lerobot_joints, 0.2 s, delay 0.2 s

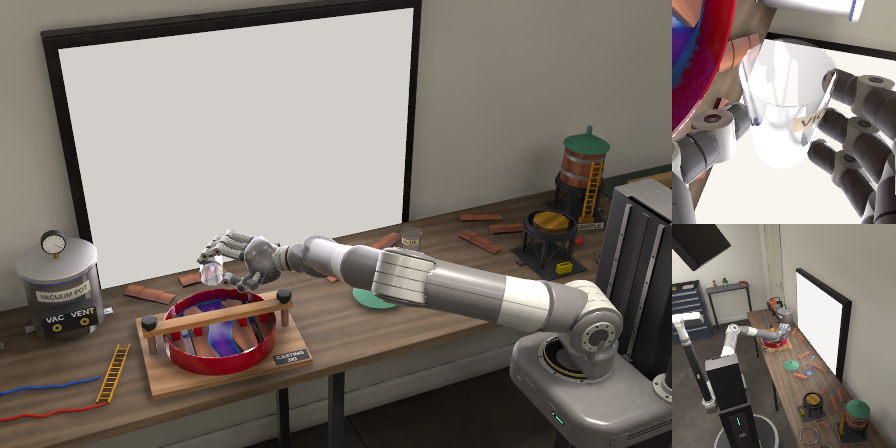R joints 13 69 -62 91 -7 -56 81, 627 -650 146, 71 -64 -29, 25 -15 96, 49, tips 0 -37 176, 30 35 178, 0 35 178, -30 31 178. Torso joints 680. Base. Camera 1022 939 1226, -35 -78 -51, -91 41 1
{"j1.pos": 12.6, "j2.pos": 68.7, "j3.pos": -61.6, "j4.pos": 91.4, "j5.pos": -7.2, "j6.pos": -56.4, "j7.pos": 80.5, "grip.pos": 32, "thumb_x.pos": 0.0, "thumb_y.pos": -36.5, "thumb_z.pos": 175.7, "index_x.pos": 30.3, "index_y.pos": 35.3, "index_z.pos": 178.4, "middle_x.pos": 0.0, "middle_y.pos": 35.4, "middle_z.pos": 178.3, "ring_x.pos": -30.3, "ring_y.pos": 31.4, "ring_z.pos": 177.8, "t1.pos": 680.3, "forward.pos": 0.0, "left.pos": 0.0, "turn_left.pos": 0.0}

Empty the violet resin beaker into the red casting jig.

{"j1.pos": 16.5, "j2.pos": 63.6, "j3.pos": -55.2, "j4.pos": 91.0, "j5.pos": -13.5, "j6.pos": -53.3, "j7.pos": 93.2, "grip.pos": 22, "thumb_x.pos": 0.0, "thumb_y.pos": -27.2, "thumb_z.pos": 173.5, "index_x.pos": 30.3, "index_y.pos": 30.3, "index_z.pos": 177.7, "middle_x.pos": 0.0, "middle_y.pos": 29.3, "middle_z.pos": 176.9, "ring_x.pos": -30.3, "ring_y.pos": 28.9, "ring_z.pos": 177.5, "t1.pos": 680.1, "forward.pos": 0.1, "left.pos": 0.0, "turn_left.pos": 0.0}
